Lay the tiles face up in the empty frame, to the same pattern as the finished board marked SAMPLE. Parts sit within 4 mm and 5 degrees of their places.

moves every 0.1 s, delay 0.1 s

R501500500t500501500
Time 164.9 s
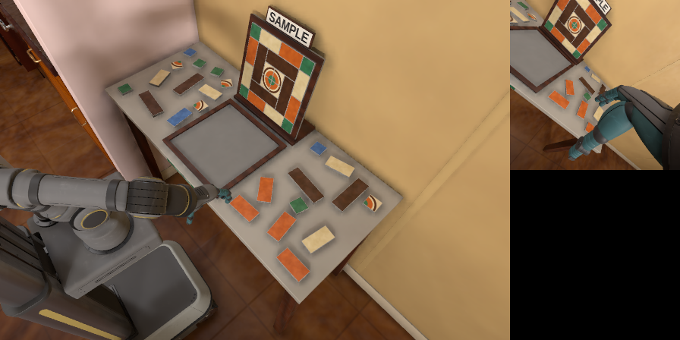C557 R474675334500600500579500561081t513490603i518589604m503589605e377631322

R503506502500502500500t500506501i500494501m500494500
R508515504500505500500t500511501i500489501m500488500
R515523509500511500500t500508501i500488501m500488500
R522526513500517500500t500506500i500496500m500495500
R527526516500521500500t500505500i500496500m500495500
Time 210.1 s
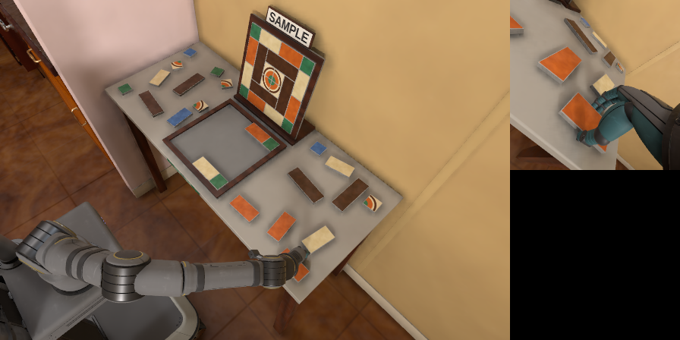C557 R530738323500600500576500565043t513510604i518566605m504566605e437669294

R488480524499511500500t500511499
R481486536499517499500
R477491541498521499500
R476494542499523499500
R477495542499524499500
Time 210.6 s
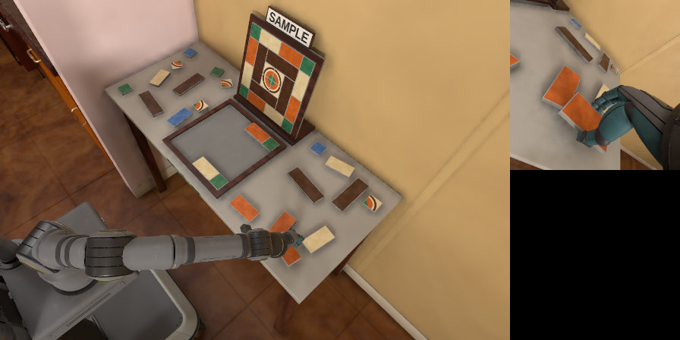C557 R523733336501600498588500547043t513510604i518565605m504566605e432653304

R477495541499524498500
R477495542499525498500
R477495542499525498500
R478494542500525498500
R478494543500525497500
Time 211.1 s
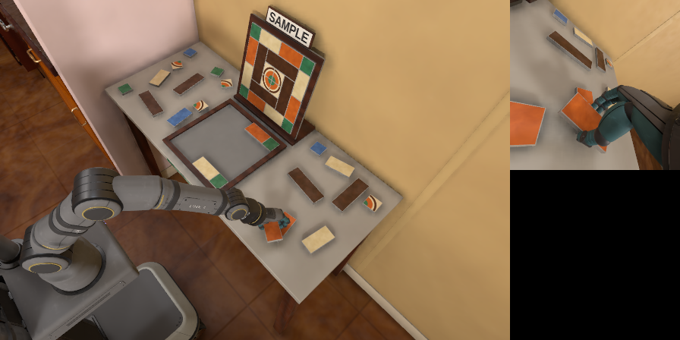C557 R512731355502600497599498510043t513510604i518565605m504566605e422643332

R478495543499524497500
R478495543499524497500
R478496543498525497500
R478497543499525497500
R477498544499525497500
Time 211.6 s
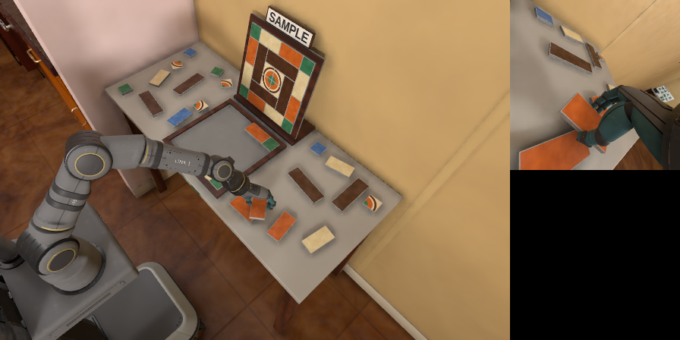C557 R503730372505600495597494475043t512510604i518565605m504566605e410647355

R477498544499524497500
R477499544499524497500e487523528
R477499543499524497500e492526524
R477499542500524498500
R477500542500524498500
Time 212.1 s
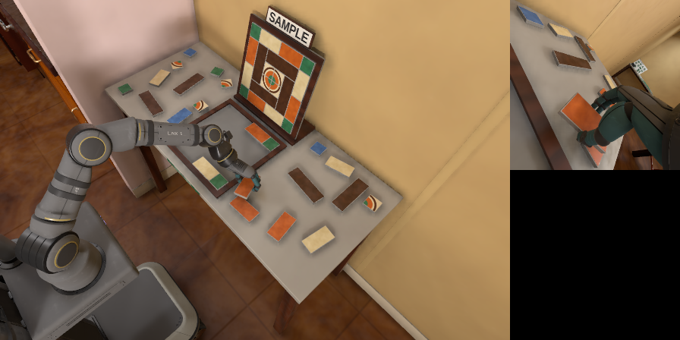C557 R494729388507600493584491447043t512510604i518565605m504566605e404657367

R477500543500524497500
R479502539500520498500
R481504533500514498500
R486504522500508499500
R492502512500504500500
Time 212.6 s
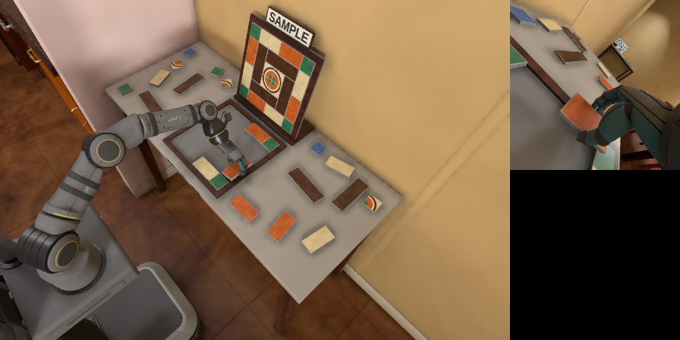C557 R485731404508599491567488427043t512510604i518565605m504566605e406670373

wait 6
R501499499
hold
hold
R501503498
R500508498
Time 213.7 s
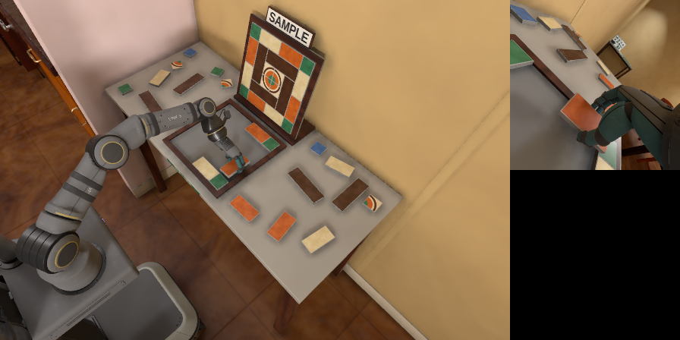C557 R485731404507599491566488426043t512510604i518565605m504566605e407672373

R500512498
R500512499
R500509499
R500506499
R499503498
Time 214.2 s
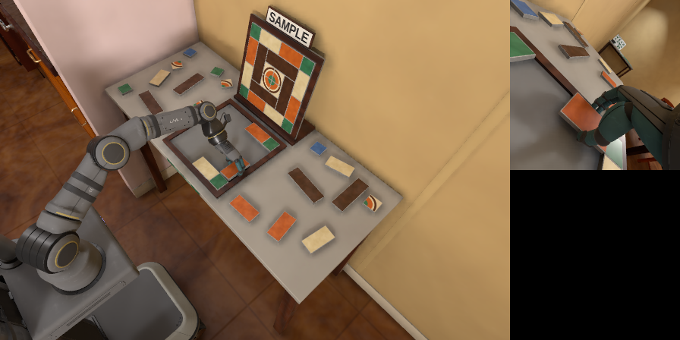C557 R485735404507599491566488426043t512510604i518565605m504566605e407673373

R498501498t501509499i499495499m500496499
R498499499t500503500i500498500m500499500
Rt500499500i500501500m500501500
R501499499500501499500t500499500i500501500m500502500
R503499497t500498500i500502500m500502500
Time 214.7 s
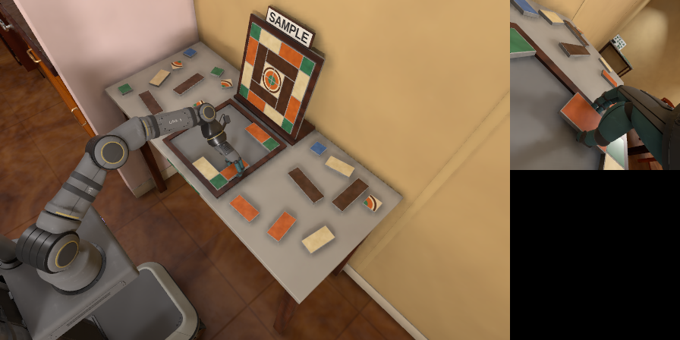C557 R484736404508599491566488426046t513508604i518567605m504567605e406673374

R504499495t500498500i500503500m500503500
R505500494t500497500i500504500m500503500
R504500495t500497500m500503500
hold
hold
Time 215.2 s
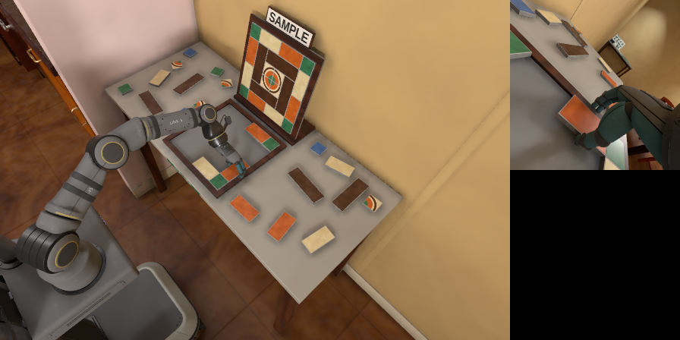C557 R486736402508599491566488425054t512503604i518570605m504570605e406672373

hold
hold
R499498501t500502500
R498496502t500499500i500504500m500504500
R501488499
R506481492501499501500t501500500
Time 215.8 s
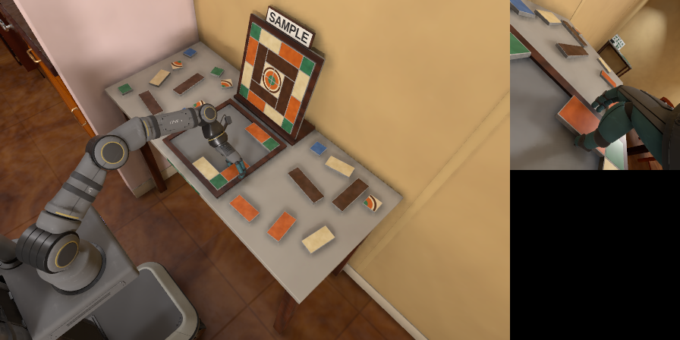C557 R486734403508599491565488425058t512502604i518573605m504574605e406672373

R518478476501498502500t500501500
R529480461502496502500i500501500
R537486449502495503500
R541491443503495503500
R543495440503494503500
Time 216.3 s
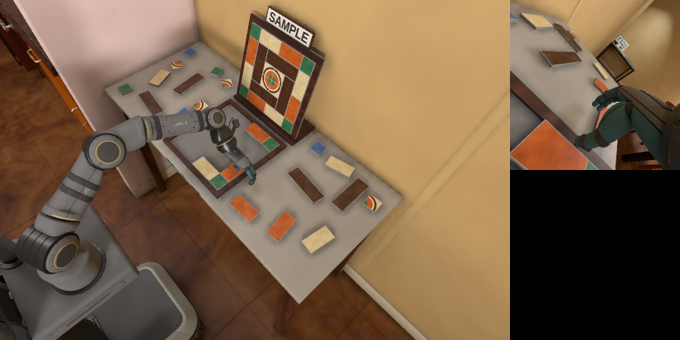C557 R498727385505600494570493429059t512503604i518575605m504575605e410663367

R545498439503494503500
R545501439503494502500
R544503440503495502500
R541506444503495502500
R537508450503496502500
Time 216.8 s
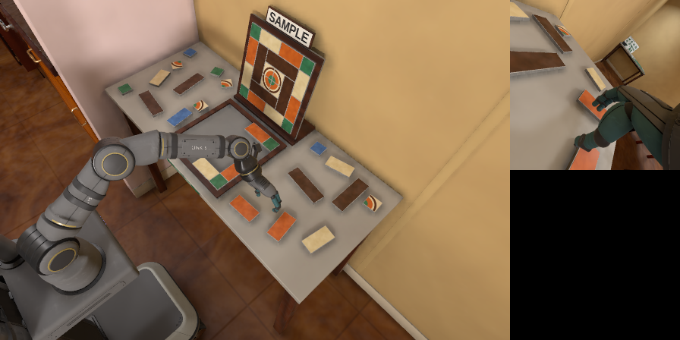C557 R516729362501600499576498435059t512503604i518575605m504575605e421660357

R529511460502497501500
R521512472
R512510484501499500500
hold
R502502497
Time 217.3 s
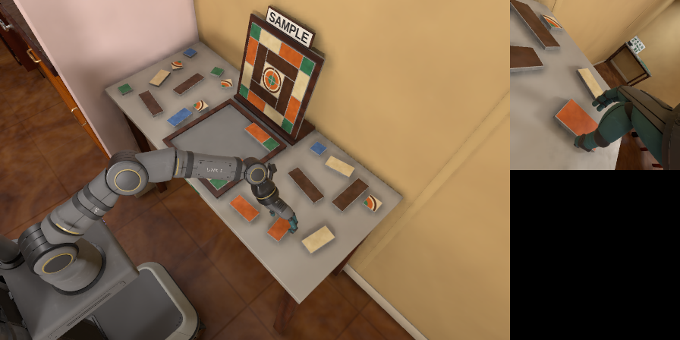C557 R523732352500600501577500436059t512503604i518575605m504575605e428663351

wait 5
R499500500
hold
hold
hold
R500505500499499500500
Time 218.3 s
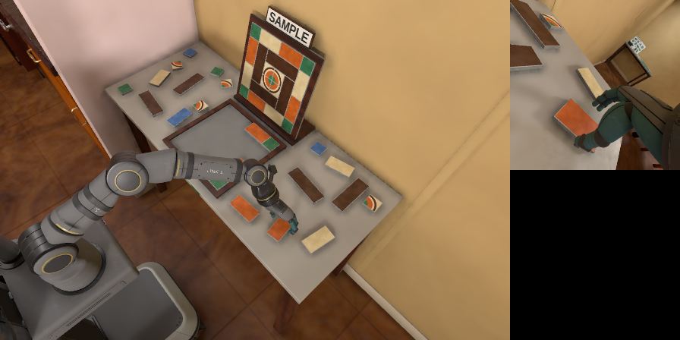C557 R523732352500600501577500436059t512503604i518575605m504575605e427663351

R500511500
R500515500
R500514500
R500512500
R500509500t500504500i500497500m500497500
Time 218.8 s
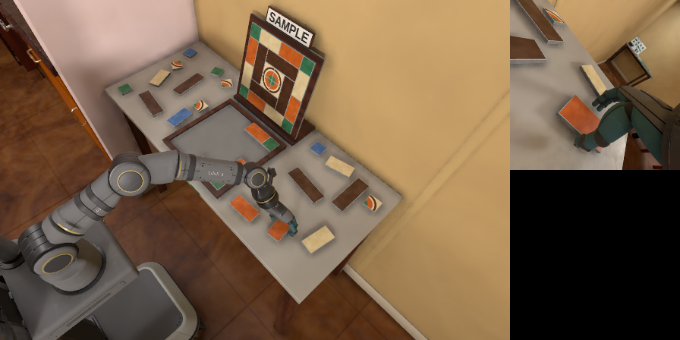C557 R523737353500600500578500437059t512503604i518575605m504575605e428665352

R500506500t500510500i500491500m500492500
Rt500513500i500488500m500488500
Rt500504500i500495500m500494500
Rt500504500i500498500m500499500
Rt501509499i500496499
Rt501512499i500494499m500499499
Rm500498499
Rt501512499i500493500m500496500
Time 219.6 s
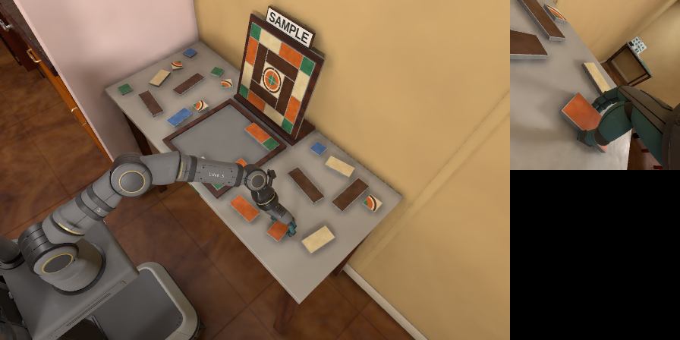C557 R523739353500600500578500437044t513512604i518567605m504568605e428666352

R500495500m500495500
R498485502500499500500
R490479509500496500500t500511499i499492499
R477480521499489500500
R465485532499483501500
R458490539499479502500
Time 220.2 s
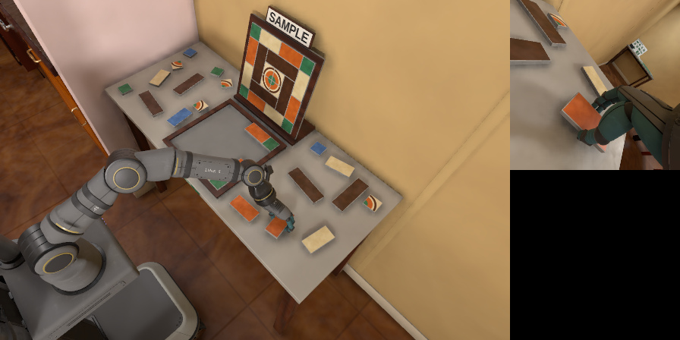C557 R519734357500600499582499442043t513511605i517567605m504568606e422658354

R455493541499477502500
R454495541499476502500
R454496542499475503500
R454496542499475503500
R454496542499475503500
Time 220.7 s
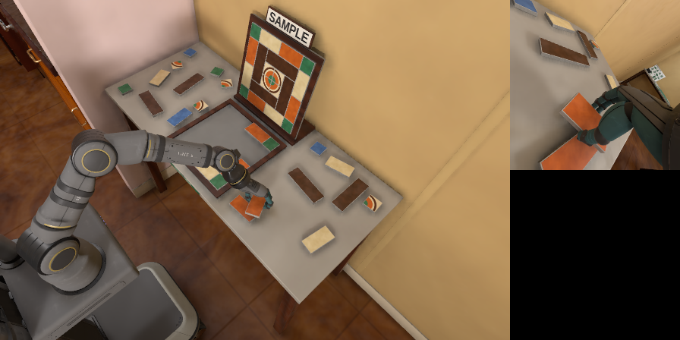C557 R500731373498600497596501473043t513511605i517567605m504567606e408647355

R454497542500475503500
R454497541500475503500
R454497542500475503500
R454497542500476503500
R454497542500476503500
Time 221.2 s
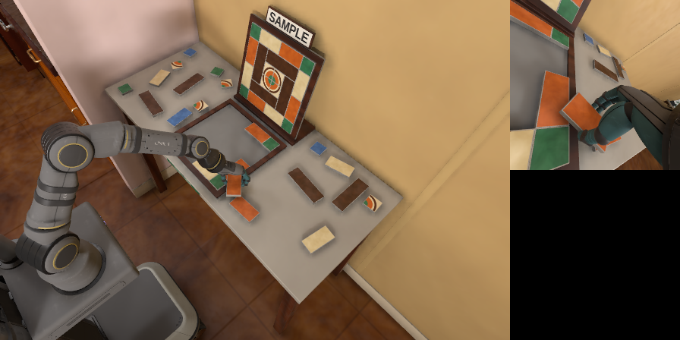C557 R479730392496600495599505512043t512511605i517567605m504567606e400640352

R454498542500476503500
R454498542500475503500
R454498542501475503500
R454499541501475503500
R455499541501476503500
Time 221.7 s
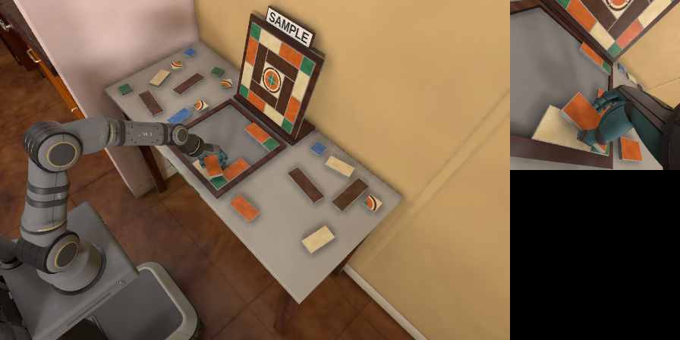C557 R462730408494600494590508542043t512511605i517567605m504567606e396637350

R457500540501477503500
R462501535500481503500
R469503528500487503500
R478502519500493502500
R488501510501497501500
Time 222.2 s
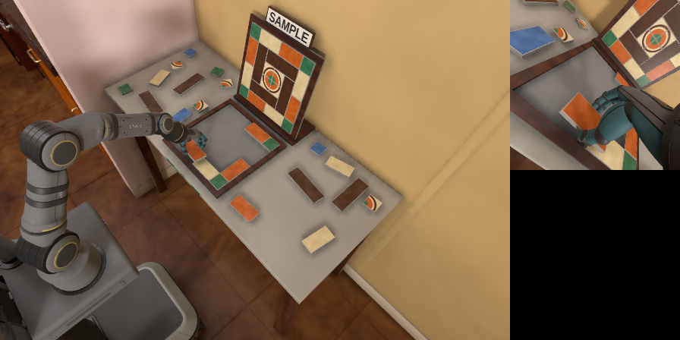C557 R445730422492599492575511565043t512511605i517567605m504567606e395638352

R495500504
hold
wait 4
R501499499
hold
hold
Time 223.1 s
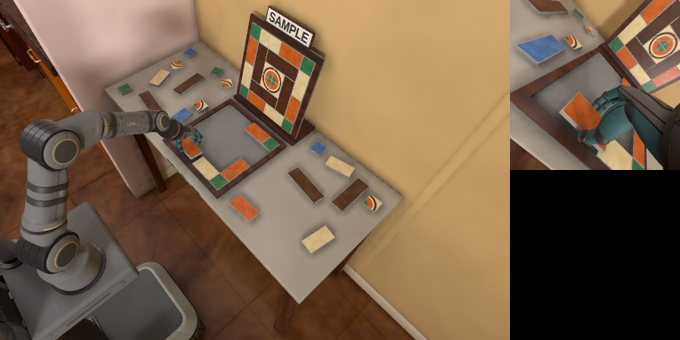C557 R443731424492599493574511566043t512511605i517567605m504567606e395638352

R502504498499499499500
R502508498498499498500
R502512498
R501512498499499499500
R501510499
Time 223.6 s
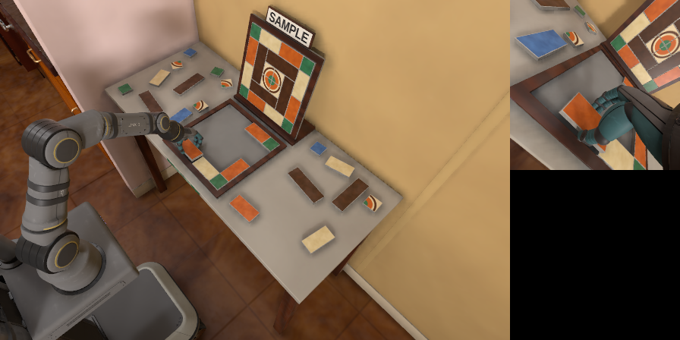C557 R444734424494599491574511567043t512511605i517567605m504567606e395639354

R501506499
R502503498
R502501497t500509499i501495500m500497499
Rt500503500i500498500m500499500
Rt500499500i500501500m500501500
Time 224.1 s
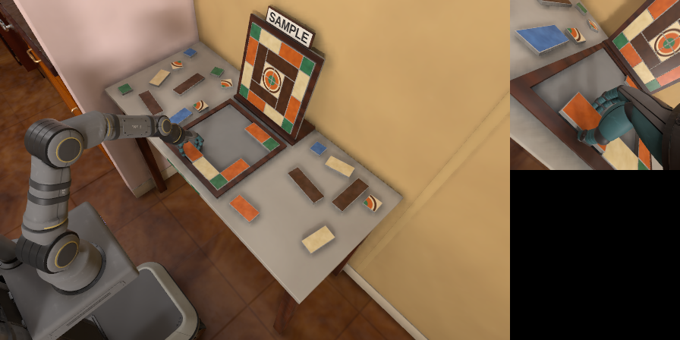C557 R444736423494599491573510567044t513511605i518568606m504568606e395640354

R499500498t500498500i499501500m500501500
R497500497t499498500i499502500m500502500
R496499496t499497500i500502500m500503500
R496499496t500497500i500504500m500503500
R497499496t500497500
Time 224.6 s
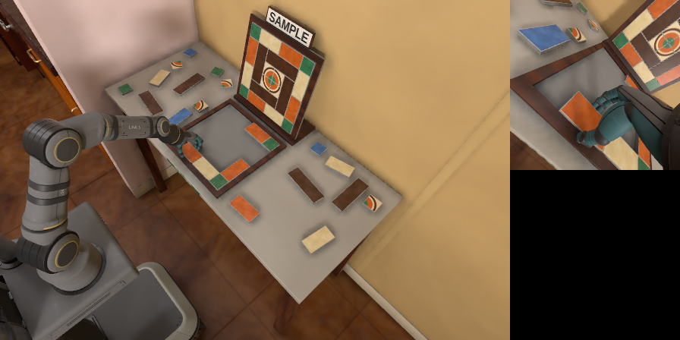C557 R443736422494599491573510567051t512508605i517571605m504571606e395639354

Rm500501500
hold
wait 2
R501499501
R503497501t500497500i500501500m500502500
R504489497500499500500i500502500
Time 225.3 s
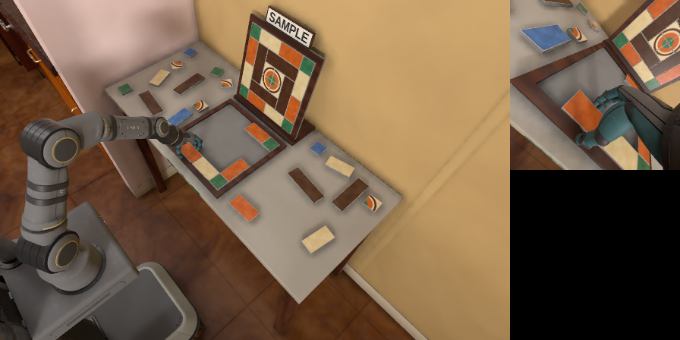C557 R443736422494599491573511567055t513506605i517574605m504574606e394639354

R507482490500497500500i500501500
R512480475501491501500
R517482462502485501500
R521486452502479501500
R523489448503477501500
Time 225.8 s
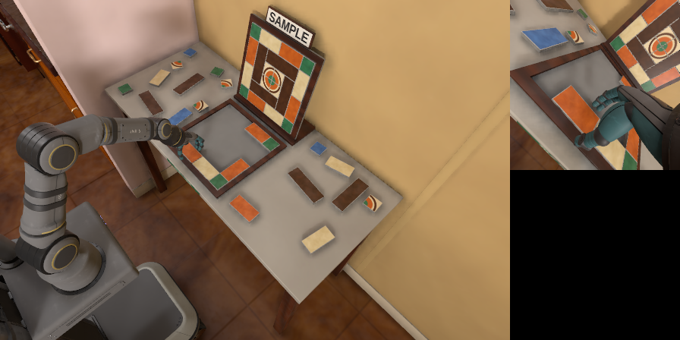C557 R448729412494599491563510577059t513504605i517575605m504575606e400634342

R524491447503476501500
R525492446503476501500
R525493446503475500500
R525494446503475500500
R524495446503475501500
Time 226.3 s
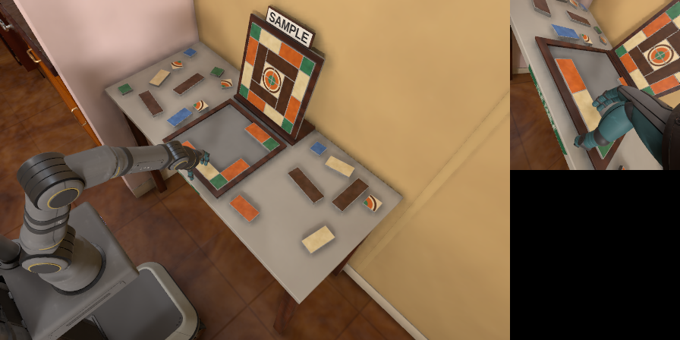C557 R457726392496600493536508593059t513504605i517575605m504575606e410633320

R524496446503476501500
R524497446503476501500
R525498446503476500500e517517461
R524498445502476500500
R524499445502476500500
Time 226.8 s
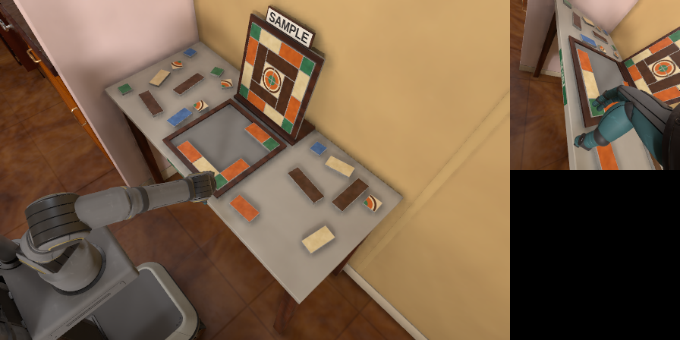C557 R466725370498600496502504600059t513504605i517575605m504575606e417639303

R524500445501476500500
R524501445501476500500
R524502445501476500500
R524503446501476500500
R523505448501477500500
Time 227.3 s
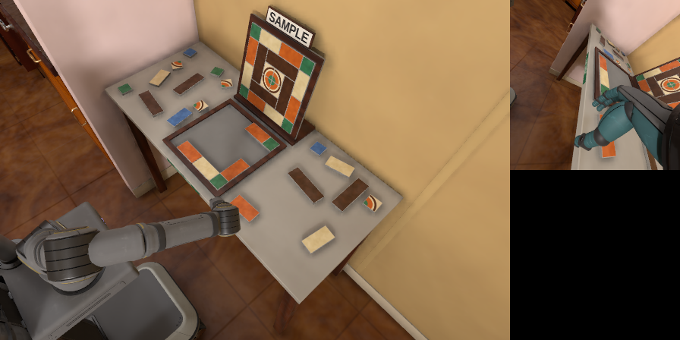C557 R478725345499600499465501594059t513504605i517575605m504575606e424648294

R521507451501479500500
R517509460501484499500
R513510470500490500500
R508508483
R504504492499498500500
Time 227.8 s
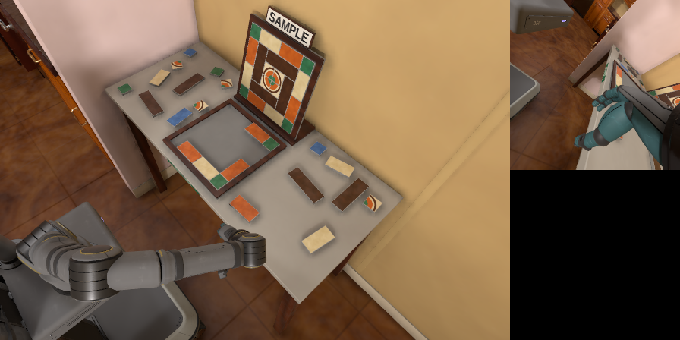C557 R484729330500600500446499584059t513504605i517575605m504575606e430657291

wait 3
R500500501
hold
R500500502
R500500502
hold
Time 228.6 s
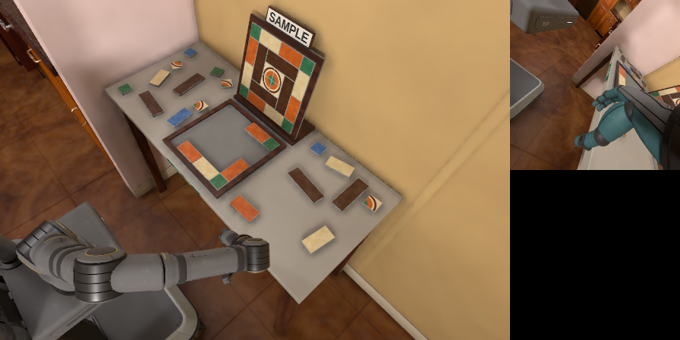C557 R485729329500600500445500584059t513504605i517575605m504575606e430658291

hold
hold
B502498500
B510494500
B520488500
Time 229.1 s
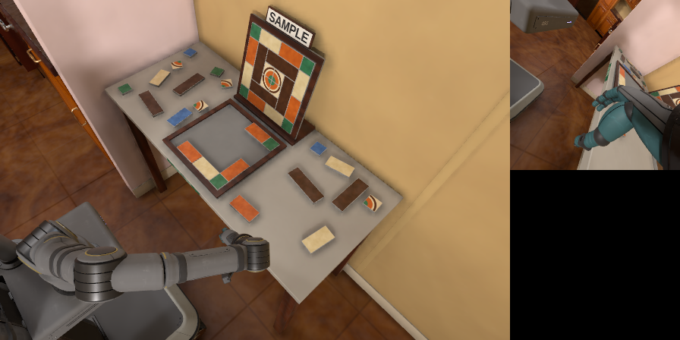C557 R486729329500600500445500584059t513504605i517575605m504575606e432658291

B531481500
B540475500
B547471500
B552468500
B554467501
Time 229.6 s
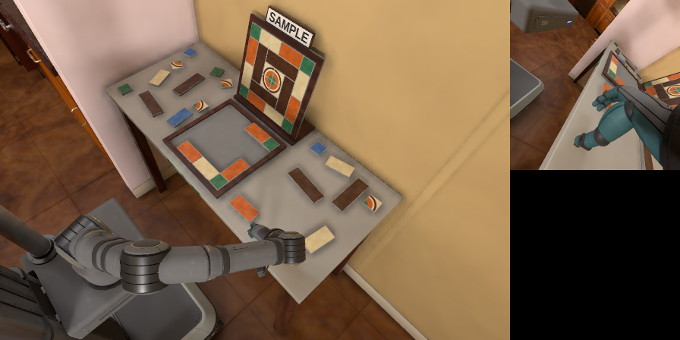C557 R515729335500600500445500584059t513504605i517575605m504575606e457658296

B554467501
B553468500
B549470500
B542474500
B533479500
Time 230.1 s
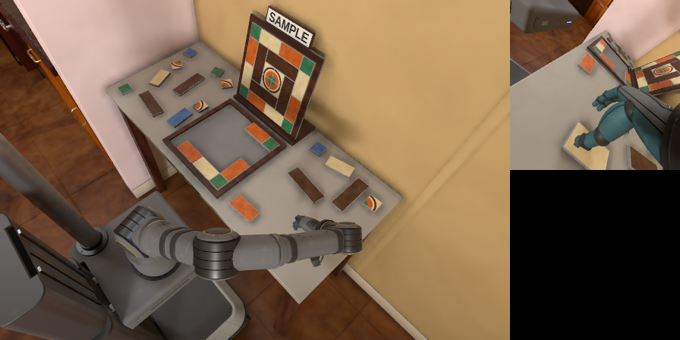C557 R545729341500600500445500584059t513504605i517575605m504575606e488658302

R498499500 B523485500
B513492500
hold
hold
hold
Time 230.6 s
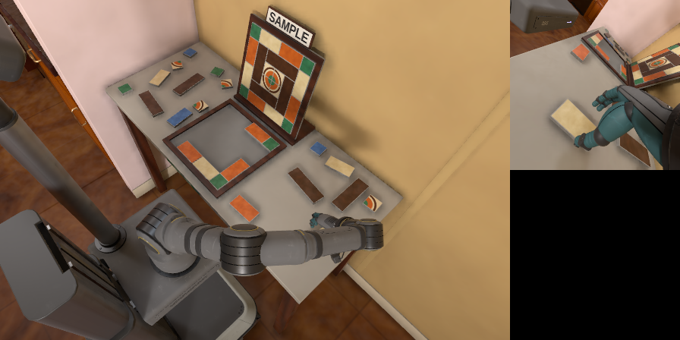C557 R550729342500600500445500584059t513504605i517575605m504575606e496658303

hold
hold
R500506500
R500512500
R500517500
R500518500
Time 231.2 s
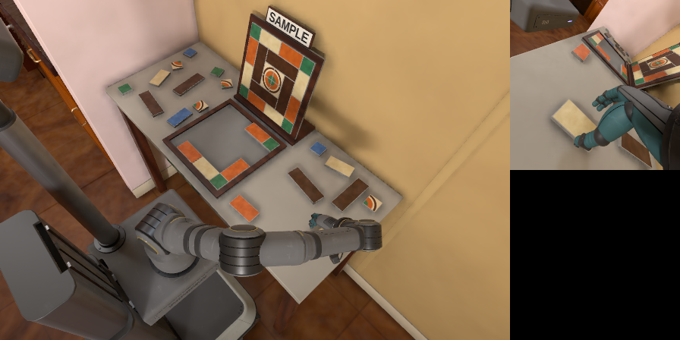C557 R550731342500600500445500584059t513504605i517575605m504575606e496659303

R500517500
R500515500
R500512500
R500509500t500501500i501498500m500497500
R500506501t500507500i501492500m500492500
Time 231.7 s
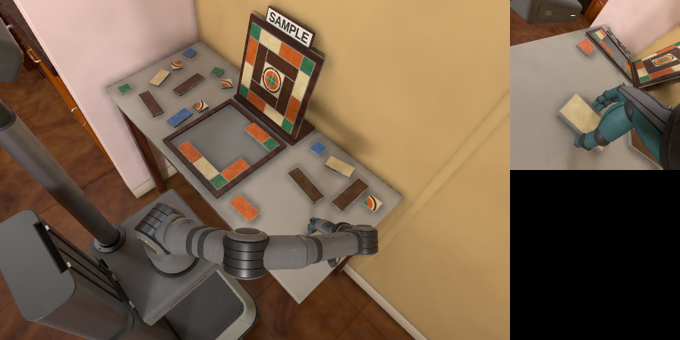C557 R550738341500600500445500584059t513504605i517575605m504575606e498661303

R500504501t500510500i500489500m500488500
Rt500510500i500489500m500488500
Rt500509500i500501500m500494500
Rt500501500i500499500m500499499
Rt500506499i500497499
Rt501510498i500492499m500496498
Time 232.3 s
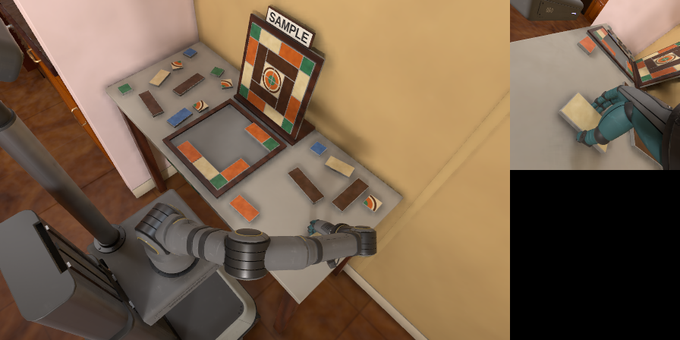C557 R550739342500600500445500584045t513510605i518567605m503567605e498662303

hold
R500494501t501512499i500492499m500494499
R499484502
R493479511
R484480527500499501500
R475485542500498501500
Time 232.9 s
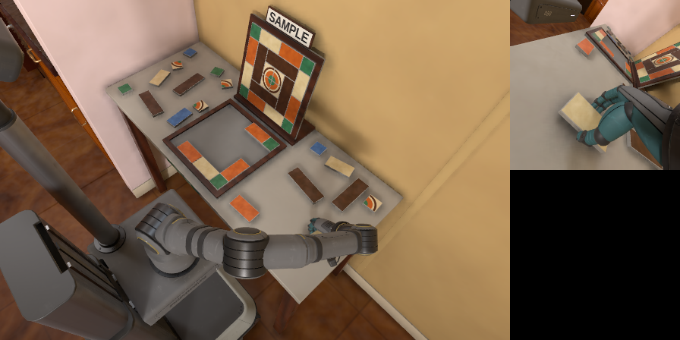C557 R548734345500600500445500584043t513510605i518566605m503566605e496658304

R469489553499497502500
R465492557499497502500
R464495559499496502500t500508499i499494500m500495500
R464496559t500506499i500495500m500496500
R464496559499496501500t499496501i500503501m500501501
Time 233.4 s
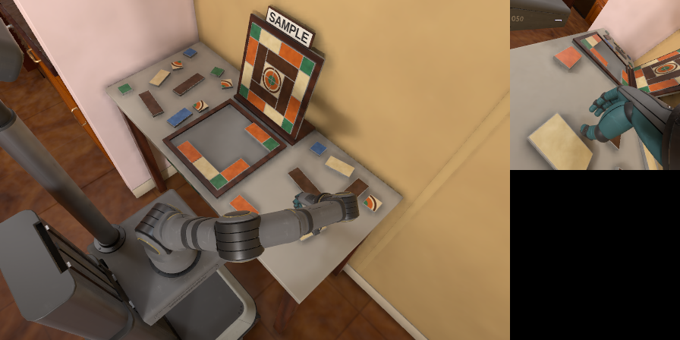C557 R536731365498600498442500581023t514523603i518557604m503560605e494651311

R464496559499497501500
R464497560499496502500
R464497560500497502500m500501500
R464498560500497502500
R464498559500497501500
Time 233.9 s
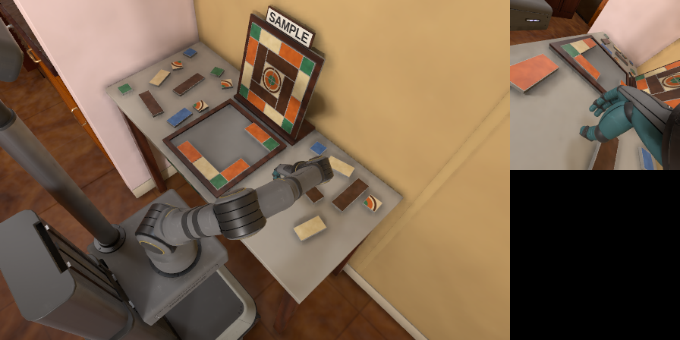C557 R519730392496600496437500578030t513518605i518561605m503561605e495648322

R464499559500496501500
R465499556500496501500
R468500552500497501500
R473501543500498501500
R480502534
